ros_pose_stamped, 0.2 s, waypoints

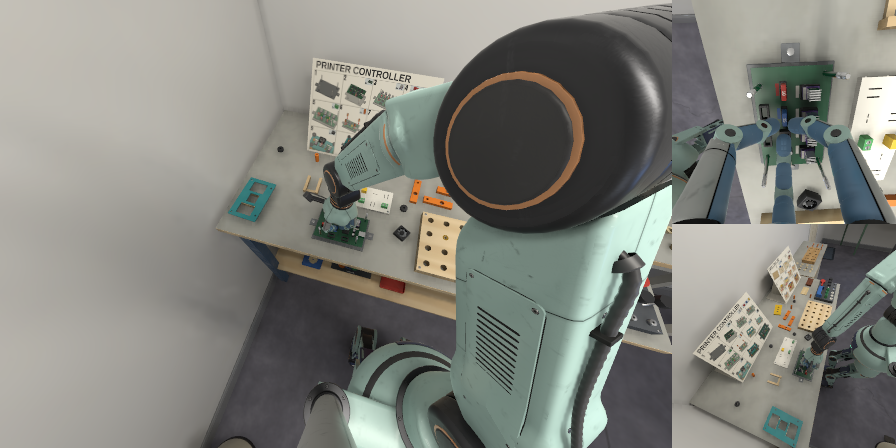R 332 309 56, 4 8 -100, 85 -53 -1, 12, tips 0 -14 146, 13 7 146, -11 6 145. Base. Camera 32 227 669, 44 13 -89, 28 -96 0
pose: {position: {x: 0.3316, y: 0.3087, z: 0.0557}, orientation: {x: -0.874, y: -0.484, z: -0.034, w: 0.025}}
gripper: {position: 0.0116}
thumb: {thumb_x: 0.0000, thumb_y: -0.0142, thumb_z: 0.1459}
index: {index_x: 0.0125, index_y: 0.0070, index_z: 0.1456}
middle: {middle_x: -0.0113, middle_y: 0.0062, middle_z: 0.1453}
base: {forward: 0.0000, left: 0.0000, turn_left: 0.000}

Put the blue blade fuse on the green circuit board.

pose: {position: {x: 0.3331, y: 0.3111, z: 0.0557}, orientation: {x: -0.904, y: -0.426, z: -0.035, w: 0.022}}
gripper: {position: 0.0062}
thumb: {thumb_x: 0.0000, thumb_y: -0.0102, thumb_z: 0.1469}
index: {index_x: 0.0095, index_y: 0.0060, index_z: 0.1467}
middle: {middle_x: -0.0098, middle_y: 0.0051, middle_z: 0.1467}
base: {forward: -0.0001, left: 0.0000, turn_left: 0.000}
